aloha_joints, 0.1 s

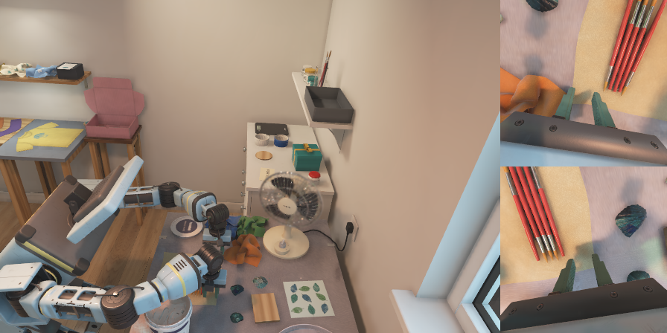R joints 142 16 -94 60 -77 91 -46, 676 -104 29, 0 9 -100, 100 0 0, 32. L joints 136 13 -79 58 -89 99 -44, 675 87 33, 0 -9 -100, -100 0 0, 32. Torso joints 164. Base. Camera 786 -988 1129, 0 86 -52, 100 3 6
[2.372, 0.226, -1.386, 1.013, -1.548, 1.722, -0.770, 0.29, 2.486, 0.274, -1.635, 1.044, -1.342, 1.593, -0.797, 0.29, 0.164, 0.000, 0.000, 0.000]

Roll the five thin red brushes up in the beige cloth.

[2.350, 0.221, -1.389, 1.014, -1.557, 1.696, -0.777, 0.29, 2.464, 0.301, -1.634, 1.082, -1.350, 1.561, -0.787, 0.29, 0.164, 0.000, 0.000, 0.000]
